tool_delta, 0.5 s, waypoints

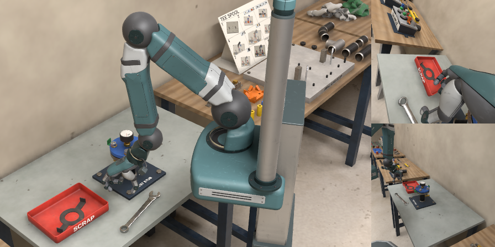R -206 1180 1384, 6 100 -1, -98 6 19, 41, tips 15 8 118, 15 86 118, 6 43 74. Base. Camera 1333, 0 55 83, 100 0 0

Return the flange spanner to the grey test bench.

done
